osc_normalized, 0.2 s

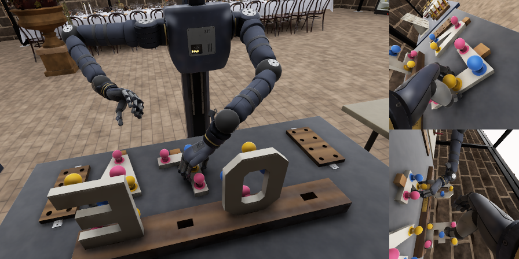R 439 -330 189, 89 0 -45, 20 90 39, 57, tips 15 11 124, 21 83 125, 4 83 125, -12 84 122, -27 86 109. L 568 -139 16, 0 0 -100, -1 100 0, 37, tips 16 -23 124, 21 -76 125, 4 -76 125, -12 -75 122, -27 -73 110. Base. Camera 1083 -210 553, -81 13 -57, 19 98 -6

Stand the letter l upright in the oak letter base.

[0.000, 0.000, 0.000, 0.000, 0.000, 0.000, -0.18, 0.000, 0.000, 0.000, 0.000, 0.000, 0.000, 0.000, 0.000, 0.000, 0.000, 0.000, 0.000, 0.000, 0.000, 0.000, 0.000, 0.000, 0.005, 0.000, 0.000, 0.000, 0.53, 0.000, 0.000, 0.000, 0.000, 0.000, 0.000, 0.000, 0.000, 0.000, -0.004, 0.006, -0.006, 0.000, 0.000, 0.000, 0.000, 0.000, 0.000]
